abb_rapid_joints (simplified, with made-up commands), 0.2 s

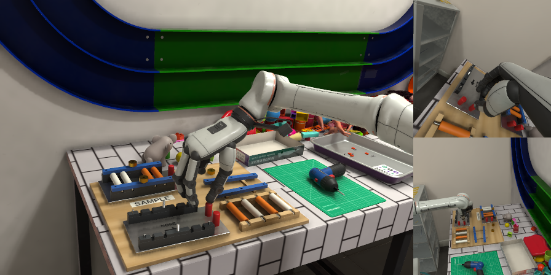R joints -3 11 83 17 90 -107, 598 193 77, 3 12 -99, 24 96 12, 24, tips 21 44 177, 34 89 178, 9 89 178, -14 57 94, -31 56 85. Torso joints 134. Camera -23 685 539, 73 -58 -37, -60 -80 7
MoveAbsJ [-3.2,11.3,83.1,17.0,89.5,-107.0], v10, fine, tool0;
g_MoveTo 24.1;
Set_thumb [21.1,43.5,177.3];
Set_index [34.2,89.0,178.4];
Set_middle [8.7,88.8,178.1];
Set_ring [-13.9,56.9,94.0];
Set_little [-30.6,55.8,84.9];
Set_torso [134.3];

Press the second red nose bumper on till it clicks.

MoveAbsJ [-2.9,11.2,82.2,17.2,90.6,-107.2], v60, fine, tool0;
g_MoveTo 27.4;
Set_thumb [21.9,40.1,178.0];
Set_index [34.2,89.4,178.5];
Set_middle [9.2,89.2,178.4];
Set_ring [-13.9,56.8,94.0];
Set_little [-30.5,56.1,84.5];
